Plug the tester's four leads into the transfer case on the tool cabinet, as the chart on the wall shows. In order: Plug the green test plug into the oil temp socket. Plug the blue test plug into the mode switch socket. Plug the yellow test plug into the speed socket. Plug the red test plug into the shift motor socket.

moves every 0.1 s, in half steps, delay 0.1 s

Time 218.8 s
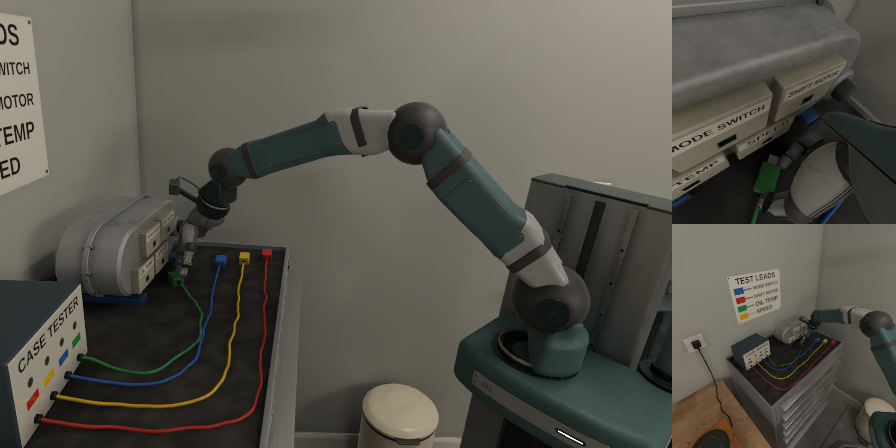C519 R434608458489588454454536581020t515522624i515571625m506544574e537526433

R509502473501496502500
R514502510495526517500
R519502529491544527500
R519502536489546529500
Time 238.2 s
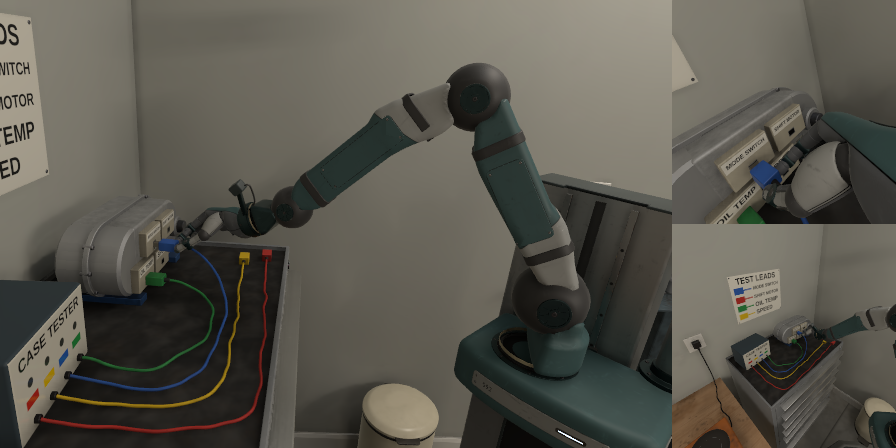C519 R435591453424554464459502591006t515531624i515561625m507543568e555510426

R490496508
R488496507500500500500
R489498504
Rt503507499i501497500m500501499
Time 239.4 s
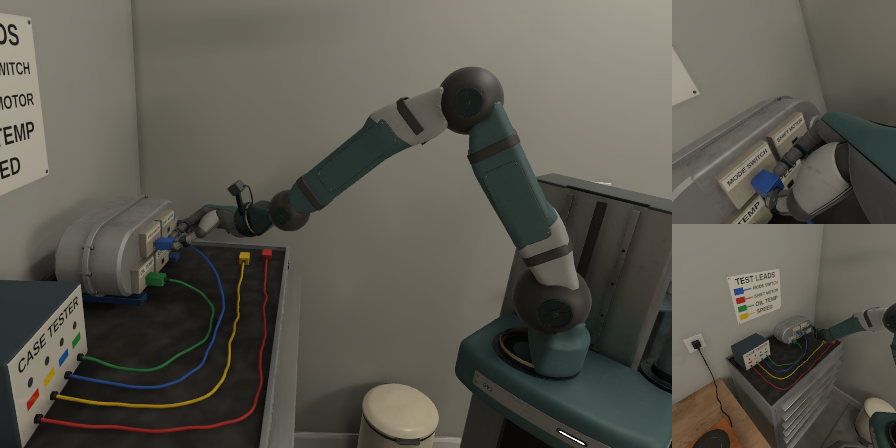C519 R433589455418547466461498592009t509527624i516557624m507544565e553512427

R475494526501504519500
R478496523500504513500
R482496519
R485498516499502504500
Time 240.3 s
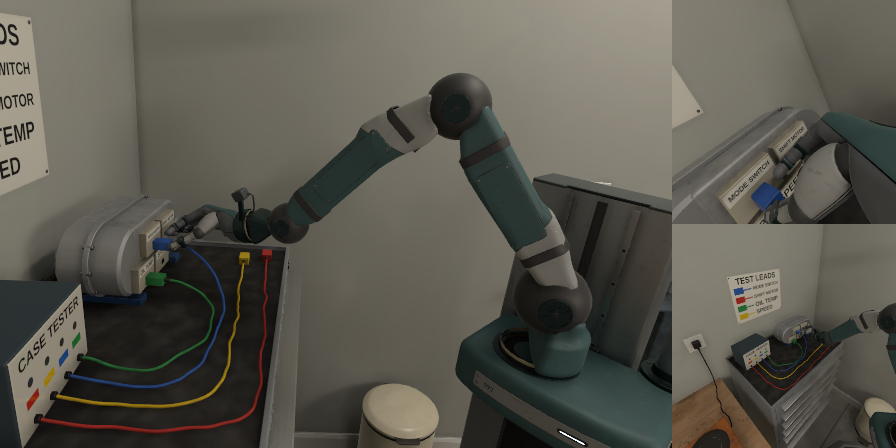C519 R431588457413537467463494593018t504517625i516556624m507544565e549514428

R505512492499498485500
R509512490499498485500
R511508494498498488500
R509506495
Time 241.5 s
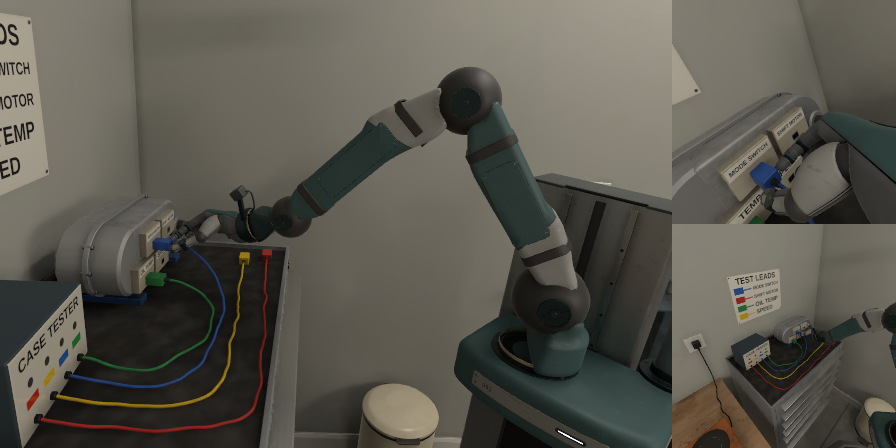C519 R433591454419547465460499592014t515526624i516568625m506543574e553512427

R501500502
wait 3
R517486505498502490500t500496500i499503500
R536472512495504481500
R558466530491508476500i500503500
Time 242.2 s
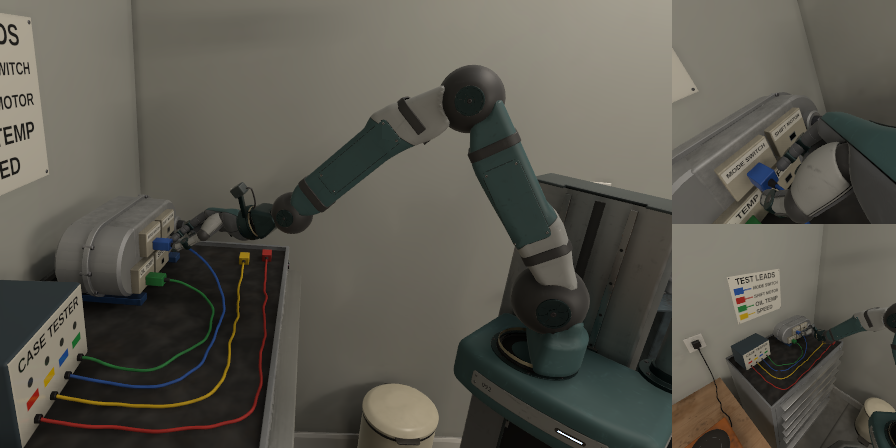C519 R435589455421550465461502592016t515525624i515569625m506543574e554511427

R570478545488512472500
R573500565487518475500
R573520578489520481500
R573536584488522483500
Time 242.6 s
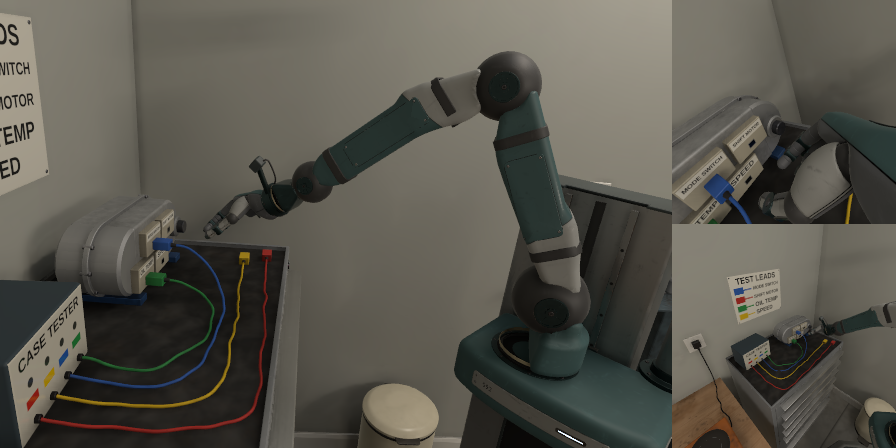C519 R450587465426560468472515595020t515523624i516571625m506544574e565505426

R571542583488524483500
R568548575484522480500
R563552567484520478500
R548544551486514479500
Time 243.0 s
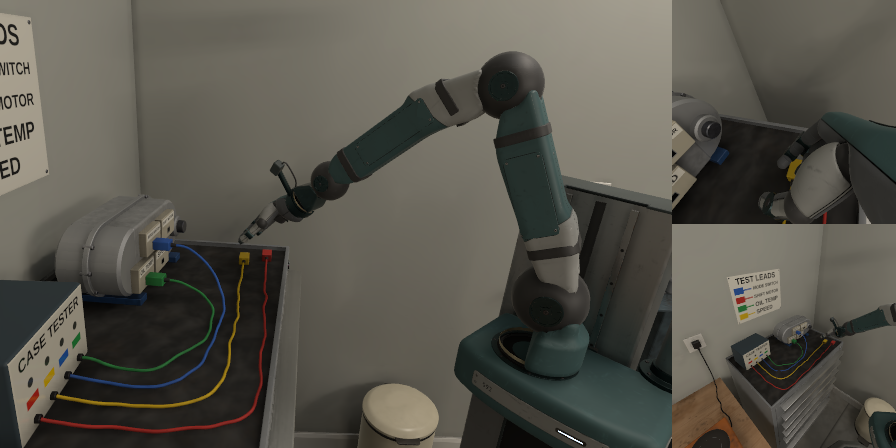C519 R464596480430566473490527596020t515523624i516571625m506544574e568505429

R533532537490510484500
R518518521495506491500
hold
hold
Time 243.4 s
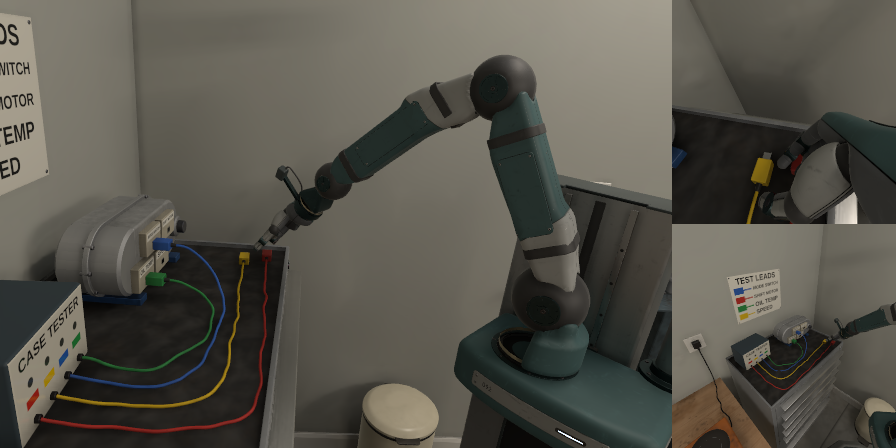C519 R469602487434571473499534594020t515523624i516571625m506544574e567506433

hold
R485506518490506491500
R470516530481510483500
R468528524482510485500
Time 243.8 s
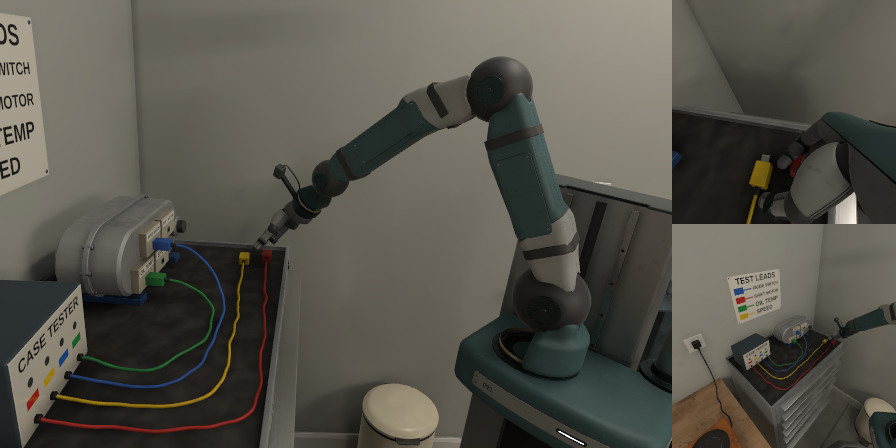C519 R468603489436572472502538592020t515523624i516571625m506544574e566507434

R475532507491504493500
R468520495499494496500
R452508490502486495500
R438502488502482493500
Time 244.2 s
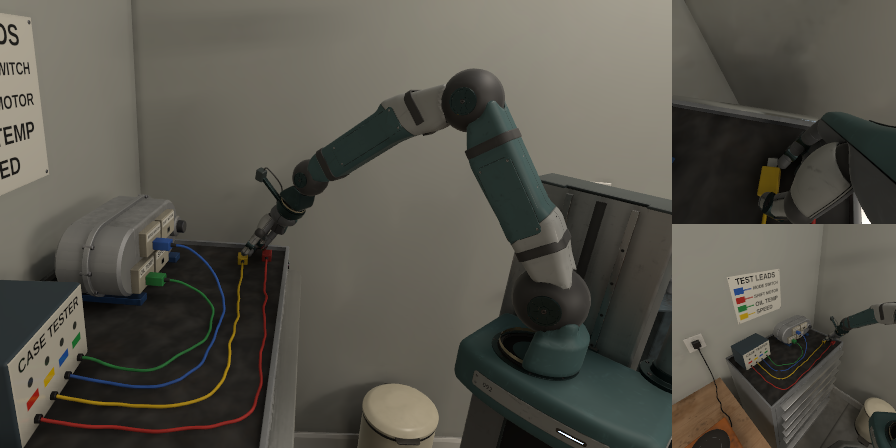C519 R461608490441574468505543590020t515523624i516571625m506544574e558512439

R435498485504482494500
R437498480504480494500
R439498473504478492500
R444500463504476492500
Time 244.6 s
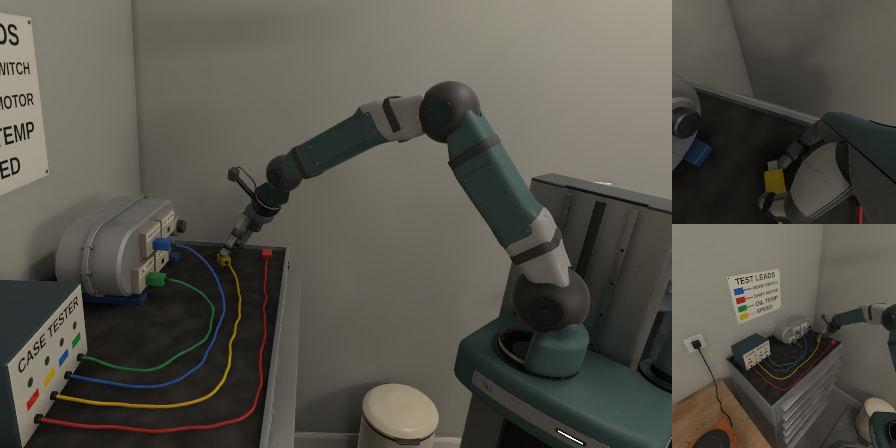C519 R449608486450578462494541591020t515523624i516571625m506544574e550518440

R449500455504476492500
R457498447505474492500
R463498445505474492500
R468500446505474492500
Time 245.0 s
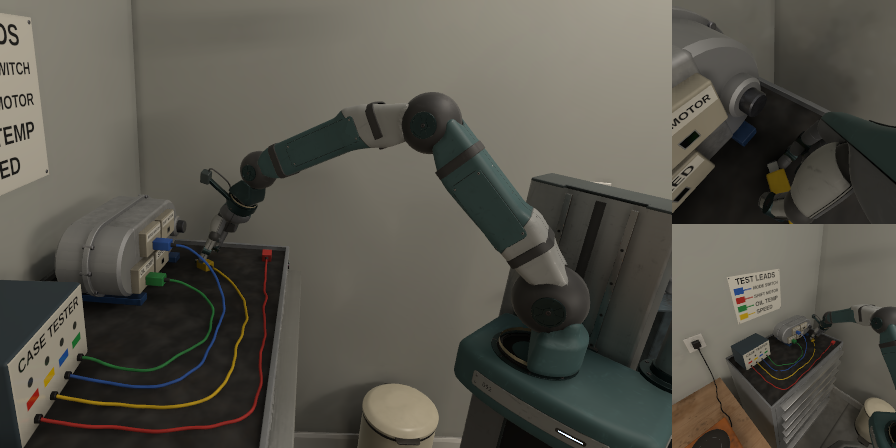C519 R440608477462582457481539590020t515523624i516571625m506544574e543522439

R472498453505480496500
R491500486502498506500
R511502519500516517500
R524504525499524528500
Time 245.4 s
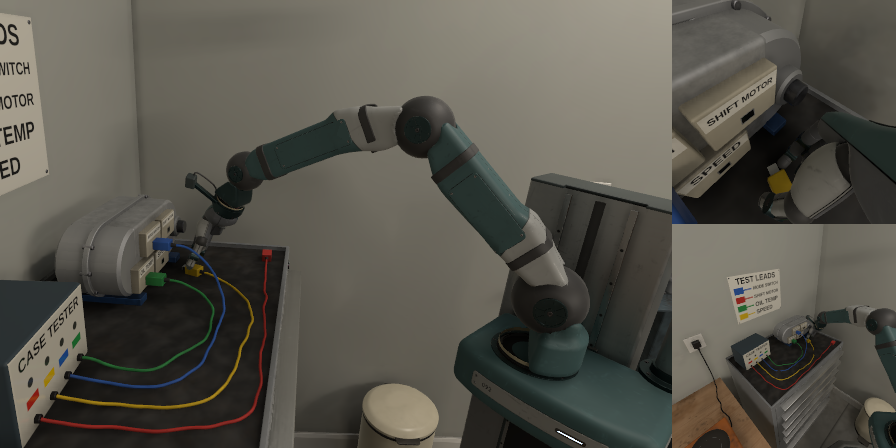C519 R436609471466583456474537589020t515523624i516571625m506544574e540524437

R526504508500524534500
R526504495498522535500
R523504494497520533500
R516504496499512520500
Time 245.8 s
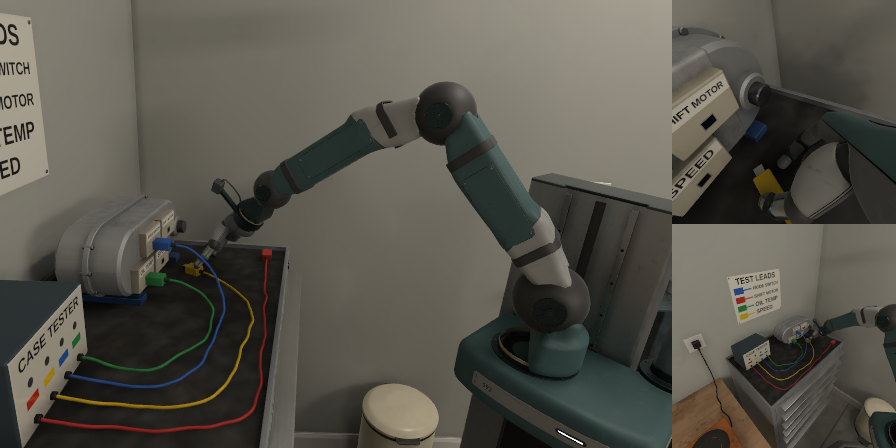C519 R440609473441572463481532593020t515523624i516571625m506544574e547518435

R506502500
hold
R498500501500500500500
R499500498501500502500
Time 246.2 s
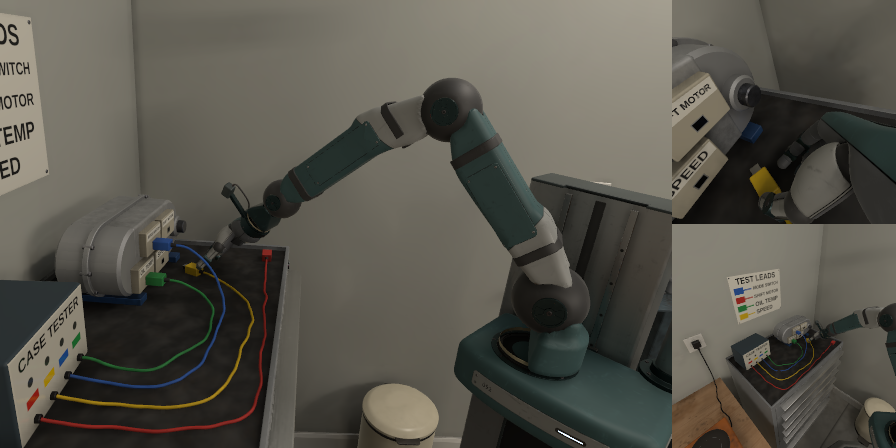C519 R441609473436568465482531593020t515523624i516571625m506544574e549516435

R498504488501502515500
R498508482503504525500t500503500i499496500
R500510483510498526500i500497500
R501508491519492523500i500497500
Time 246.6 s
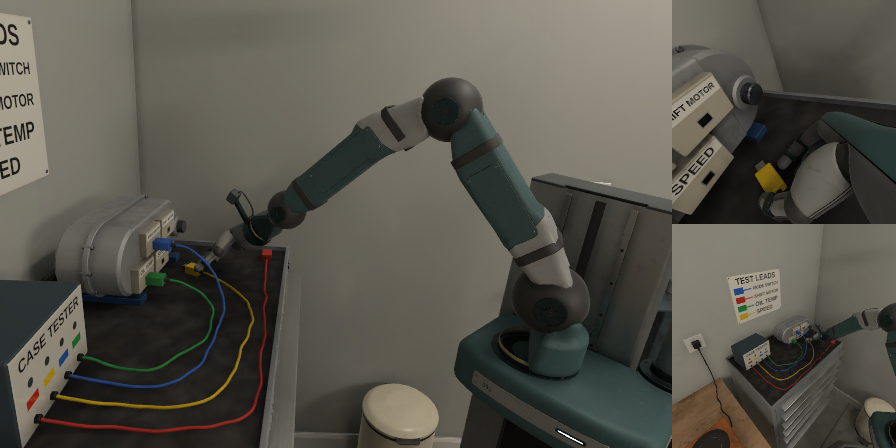C519 R441610471428561467480528594018t515524624i515570625m506543574e549516434

R501508497522490520500t500503500i500497500
R500508500521492518500t500501500i500499500
R500508500521492516500t500502500i500497499
R498506501517494513500t501505499i501493498m500500497
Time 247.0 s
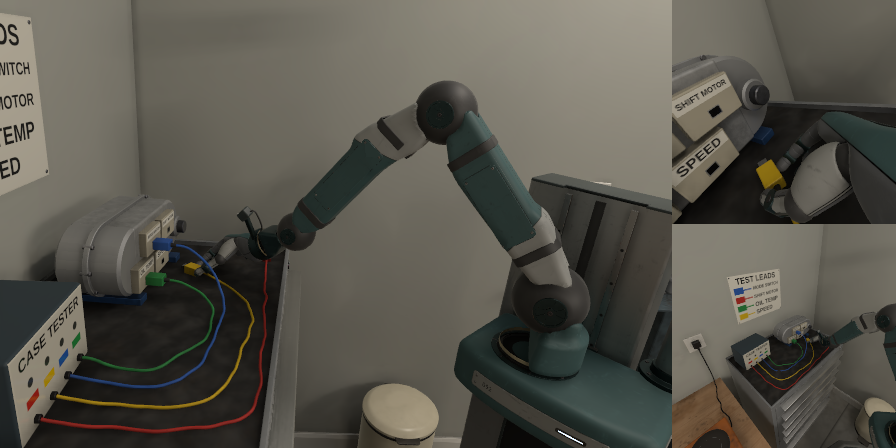C519 R440611470422555471472510595014t515526624i515567625m506543574e547517434

R498504501512496509500t500500501i500501500m500500501
Rm500500501
Rt499498501
Rt500505500i500497501
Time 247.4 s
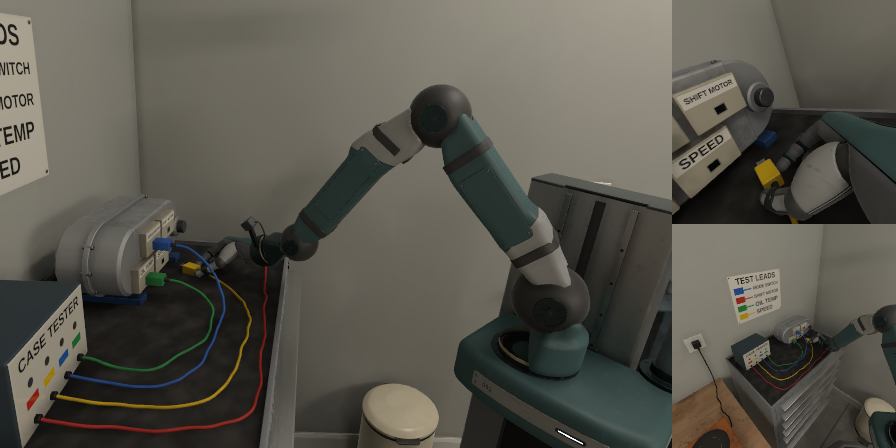C519 R440612471420553473469502595014t515527625i516567625m506543574e545519435

Rt500506499
Rt500507500i500495500
Rt500501500i500493500
Rt500504499i500494498m500500499
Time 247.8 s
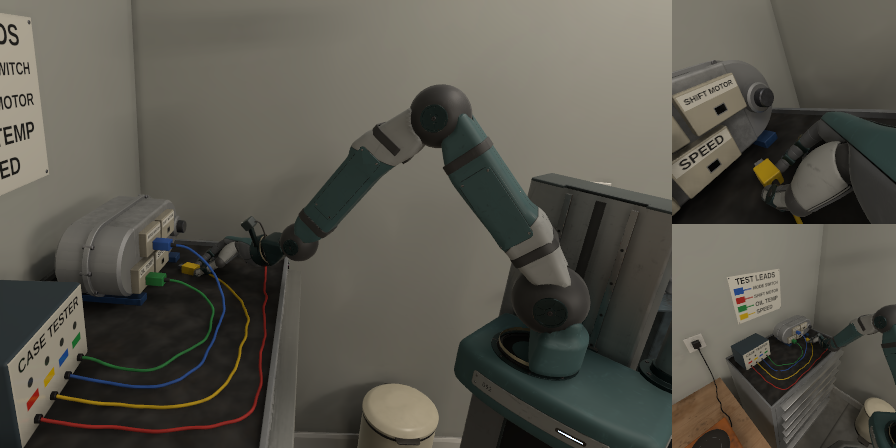C519 R440612471420553473469502595008t515531625i516565626m506543574e545519435

Rt500508498i501490498m500500497
Rt500510497i501491497
Rt500507499i501495499m500500497
Rt500506499m500500497
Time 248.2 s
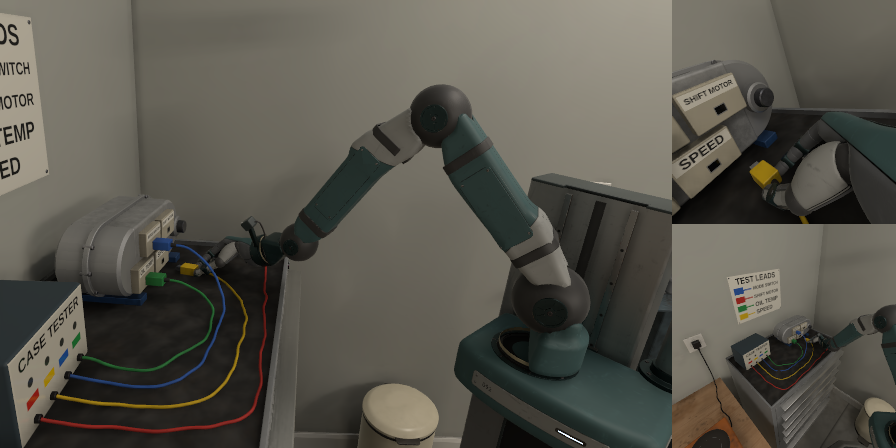C519 R440612471420553473469502595005t515532624i515561626m506544572e545519435

Rt500505499m500500497
hold
hold
R503480490
R504460482500498500500
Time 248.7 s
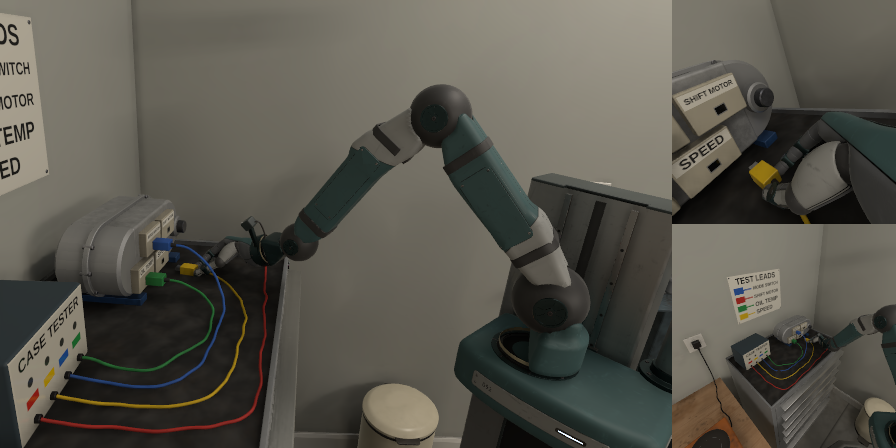C519 R440612471420553473469502595006t515532625i516561626m506544569e545519435

R498458467500494500500
R491472458499492498500
R489488470
hold
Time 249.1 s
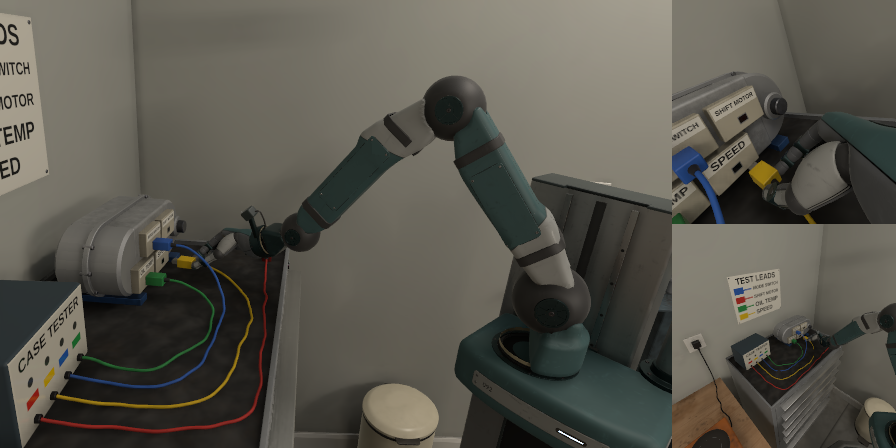C519 R440605465421554470466502594006t515532625i516561626m506544569e549515432

hold
hold
R495500498
R489500500
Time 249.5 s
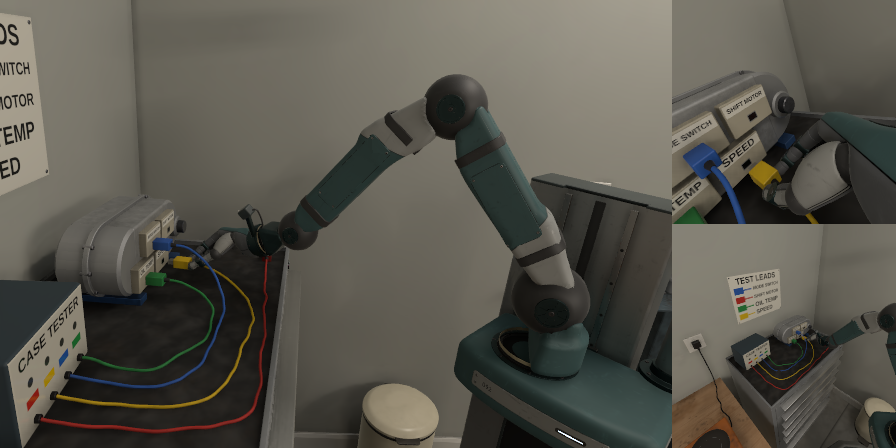C519 R439604463421554469465503594006t515532625i516561626m506544569e550515431

R487500500499500498500
R489502500
R489500498500500500500
R487498498
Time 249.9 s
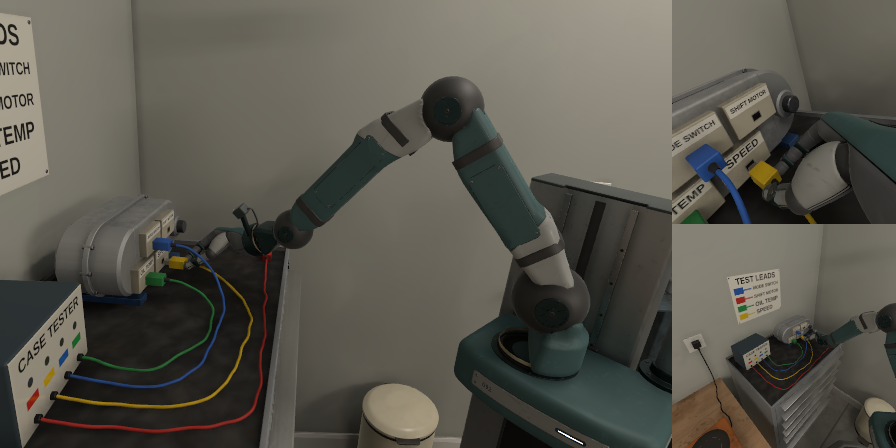C519 R437605463422554469465503594006t515532625i516561626m506544569e548516431

R489498504
R493496509
R490496508
R488496507
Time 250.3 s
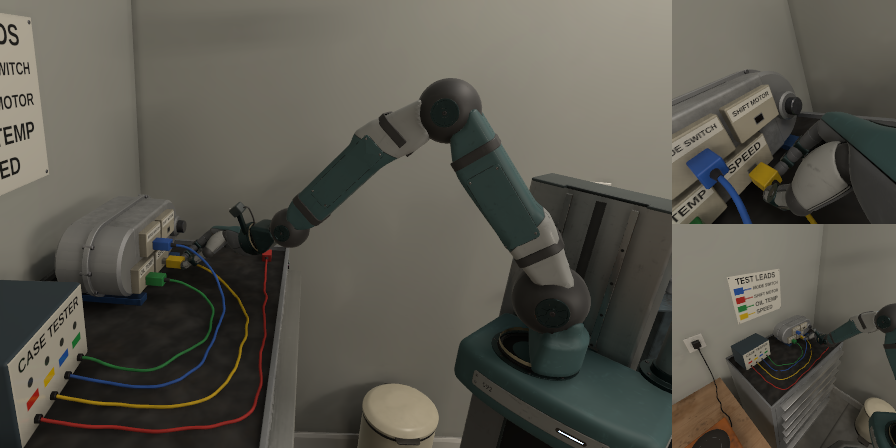C519 R435604464422554469465503594006t513531625i516560625m506544569e547516432

R489498504t502508498i500495498m500500499
R491498505m500500498
Rt504510498i500495499
Rt505511498i501495499m500501498
R493500505m500501498
